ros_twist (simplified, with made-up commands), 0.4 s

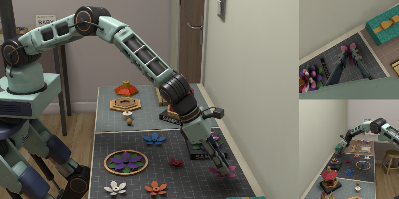R 764 -287 64, 53 -2 -85, -4 -100 0, 19. Camera 694 -1283 716, -14 90 -41, 99 15 -1

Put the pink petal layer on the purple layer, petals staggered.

twist: {linear: {x: -0.019, y: 0.003, z: 0.004}, angular: {x: 0.00, y: 0.00, z: -0.04}}
gripper: {position: 0.015}
